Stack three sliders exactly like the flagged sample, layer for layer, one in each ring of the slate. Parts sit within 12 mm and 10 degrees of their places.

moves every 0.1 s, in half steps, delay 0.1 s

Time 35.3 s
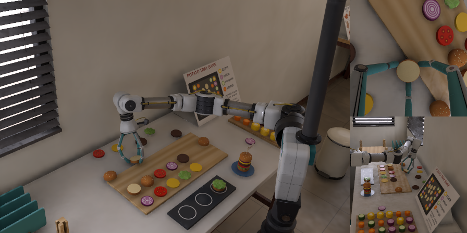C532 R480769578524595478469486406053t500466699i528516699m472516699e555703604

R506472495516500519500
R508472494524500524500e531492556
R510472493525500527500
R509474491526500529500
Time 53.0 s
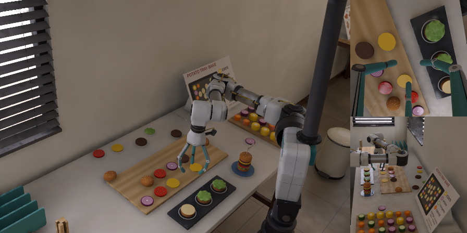C532 R540751550500600499492499400066t500461699i534519699m466520699e574693632

R433508632
R433510632e562504547
R432512630e553502538
R432514630
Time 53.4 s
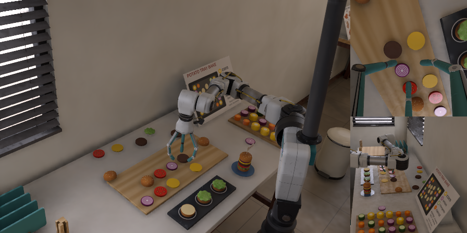C532 R529753571500600499492499400066t500461699i534519699m466520699e585695641

R432514630
R433516632
R435516631
R435516631
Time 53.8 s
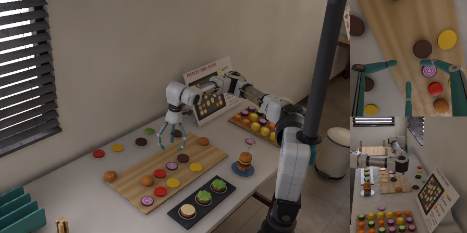C532 R519756592501600499492499400066t500461699i534519699m466520699e592695645

R434516629
R434516629
R432518630e490500494
R434518629
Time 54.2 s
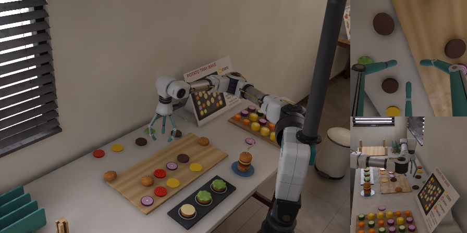C532 R508759613501600499492499400066t500461699i534519699m466520699e593697646

R435518626
R440518619
R449518601
R460518579
